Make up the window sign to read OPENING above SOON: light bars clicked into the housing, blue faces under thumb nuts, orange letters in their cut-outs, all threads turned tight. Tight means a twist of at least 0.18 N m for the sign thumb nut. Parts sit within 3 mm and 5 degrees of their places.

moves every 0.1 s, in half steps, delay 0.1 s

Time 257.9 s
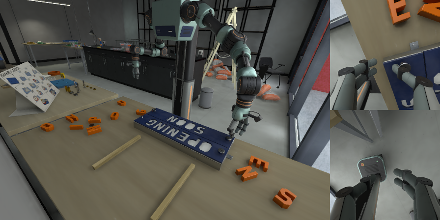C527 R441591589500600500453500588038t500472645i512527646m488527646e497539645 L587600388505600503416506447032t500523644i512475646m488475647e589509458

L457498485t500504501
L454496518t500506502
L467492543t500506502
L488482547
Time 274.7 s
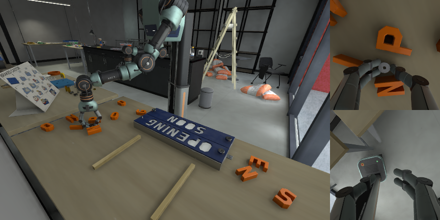C527 R427591577500600500475500597038t500472645i512527646m488527646e496539618 L404613423496600498594505535018t500518645i512483646m488483646e476535458

L504442501500492500500i500510497
L519414503500458500500
L539404507500424500500
L573424510500408500500
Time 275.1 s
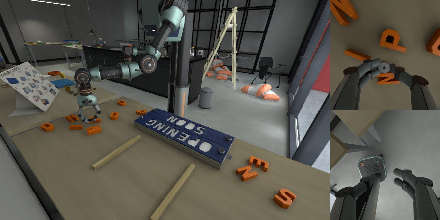C527 R427591577500600500475500597038t500472645i512527646m488527646e496539618 L405603423496600497588505547018t500518645i512483647m488483646e480537459

L601456515500404500500
L618482519500402500500
L619494517500404500500
L620500518503404499500
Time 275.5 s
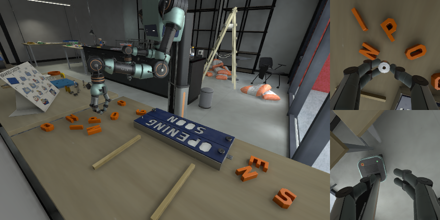C527 R427591577500600500475500597038t500472645i512527646m488527646e496539618 L425591426498600494537506593018t500518645i512483647m488483646e498545462

L621500516501402498500
L615500515501406498500
L616500517500406500500
L611500517500412500500
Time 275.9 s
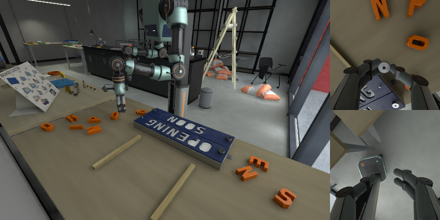C527 R427591577500600500475500597038t500472645i512527646m488527646e495539618 L453591430502600495460505591018t500518645i512483647m488483646e529545458

L605502515500416500500
L577508511501444498500
L543516507501478498500
L517514504
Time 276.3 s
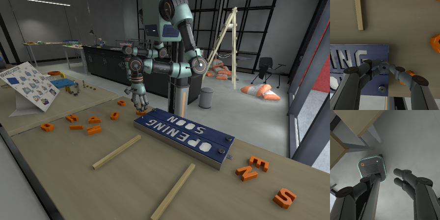C527 R428591577500600500475500597038t500472645i512527646m488527646e495539618 L472592432504600496422506563018t500518645i512483647m488483646e546538452

hold
hold
hold
L501510498
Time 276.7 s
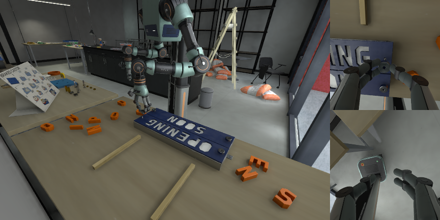C527 R427591577500600500475500597038t500472645i512527646m488527646e496539618 L474594433504600497421506561018t500518645i512483647m488483646e549537452

L499522497i500511496m500510496
L497520498
L498514499
L500510500
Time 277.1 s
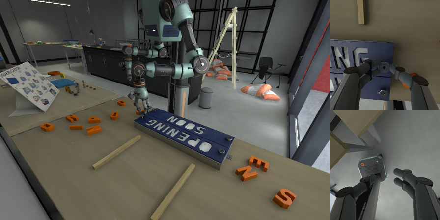C527 R428591577500600500475500597038t500472645i512527646m488527646e496539618 L473598432505600497421506561018t500518645i512483647m488484646e548538454

L502510501
L502510501
L502510501
L502506501
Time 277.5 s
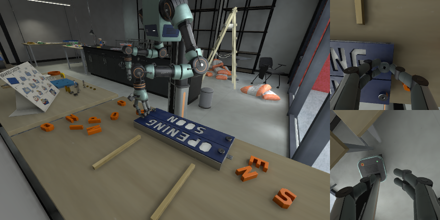C527 R428591577500600500475500597038t500472645i512527646m488527646e496539618 L473601432504600497421506561018t500518645i512483646m488484646e547539455

hold
hold
L504498498t500490496i500509497m500507498
L506494494t500497499i500503499m500502499
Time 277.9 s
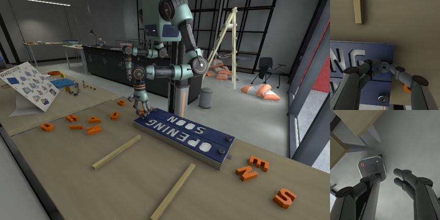C527 R428591577500600500475500597038t500472645i512527646m488527646e496539618 L473601432504600497421506561018t500518645i512483646m488484646e547539456

L509492494t500501500i500499500m500499500
L510492492t500501500i500497500m500497500
L517494497t500501499i500495500m500496500
L523496501t500500499i500494500m500495500
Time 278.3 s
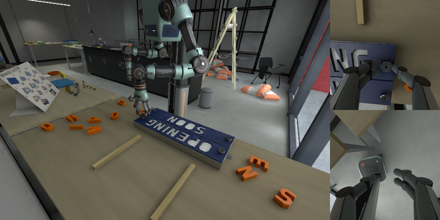C527 R427591577500600500475500597038t500472645i512527646m488527646e496539618 L474600431504600497421506561026t500525647i512482646m488483646e548538453

L540498501t500500498i500494500m500494500
L552498491i500495500m500495501
R503498499 L541498472m500496501
L512498453t500493498
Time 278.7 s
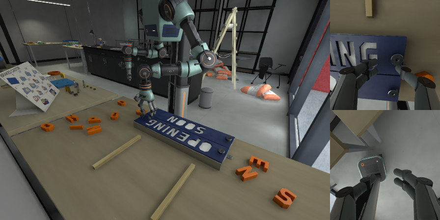C527 R428591577500600499475500597038t500472645i512527646m488527646e495539618 L483600430505600497421506562037t500530645i512475646m488476646e557529446

L476500453t500494499
L449500468m500499500
L447498503t500501501
L462498532
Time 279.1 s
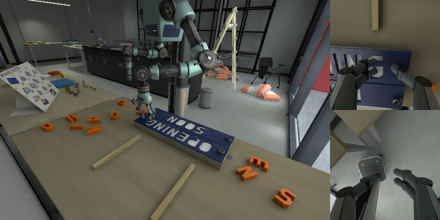C527 R428591576500600500475500597038t500472645i512527646m488527646e496539617 L478601422505600497421506561030t500522644i512475646m488475647e553531443

L497498548t500505502
L529498551t500507502
L557502531t500504501
L560504500
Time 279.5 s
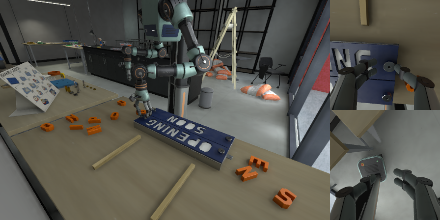C527 R427592577500600500475500597038t500472645i512527646m488527646e496539617 L478600431504600497421505561040t500532646i512475646m488475647e554534450

L537502467t500495499
L503500449t500494499
L467500456t500495499
L445500478t500499500
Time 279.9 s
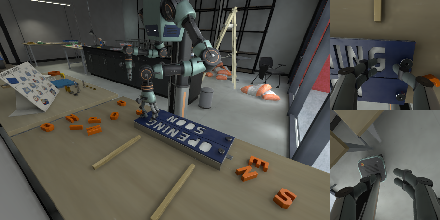C527 R428591576500600500475500597038t500472645i512527646m488527646e496539617 L482601424504600497421506561032t500523644i512475646m488475647e555529443

L451498513t500502501
L469498539t500504502
L504498551t500506502
L540498548t500507502
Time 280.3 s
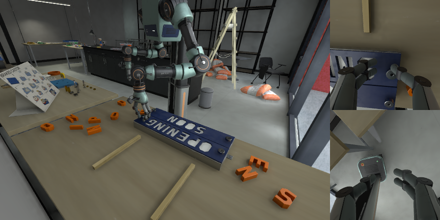C527 R427591576500600500475500597038t500472645i512527646m488527646e496539617 L473601426504600496421505561032t500523645i512475646m488475647e548536448

L560500521t500502500
L554502488t500497499
L527502460t500494499
L491500448t500494499
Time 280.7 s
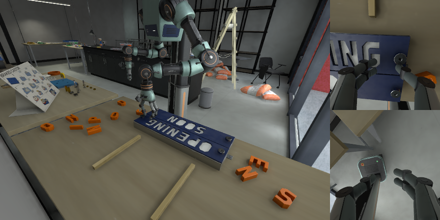C527 R428591577500600499475500597038t500472645i512527646m488527646e496539618 L484601429505600496421506561039t500531646i512475646m488475647e557530447

L457500459t500496499
L443500488
L454498522
L479498546t500504501
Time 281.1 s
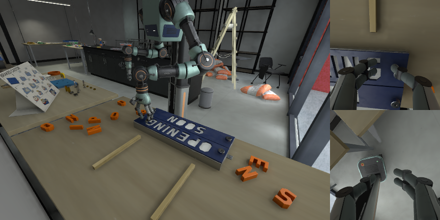C527 R428591576500600500475500597038t500472645i512527646m488527646e496539617 L476601423505600497421506561030t500522644i512475646m488475647e551532444

L515498549t500506502
L546498543t500505502
L552488520
L530478498t500496499
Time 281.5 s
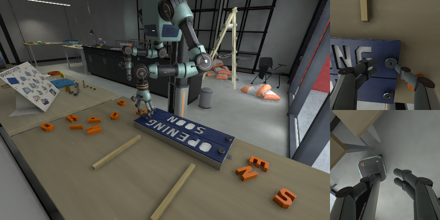C527 R427591577500600499475500597038t500472645i512527646m488527646e496539618 L480599432504600496421506561039t500530647i512475646m488475647e555533450

L483482493t500496499
L445496499
L452512504
L481520507
